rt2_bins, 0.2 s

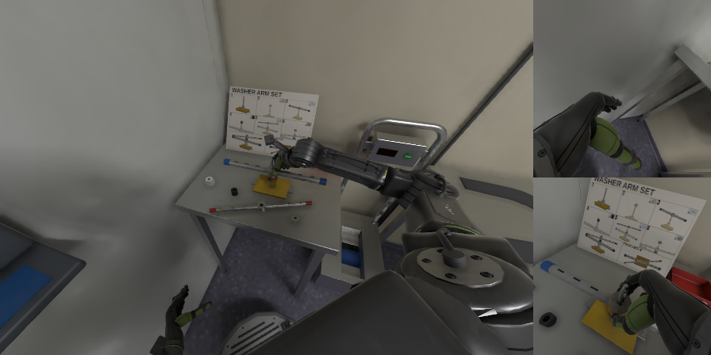R 539 -265 948, 23 36 -90, 83 -56 -1, 36, tips 15 21 124, 24 72 125, 6 72 125, -10 40 63, -21 39 57. L 321 130 685, 51 -76 -41, -75 -63 23, 96, tips 15 12 123, 21 -106 124, 4 -106 125, -13 -107 122, -28 -104 102. Base. Head -24 45. Camera 95 -35 1415, 64 -29 -71, -41 -91 0

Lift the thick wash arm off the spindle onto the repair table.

0 128 128 145 128 128 128 201 128 128 128 128 127 128 127 127 128 128 128 126 128 128 127 128 128 128 128 128 128 0 128 128 128 128 128 128 128 128 128 128 128 128 128 128 128 128 128 128 128 128
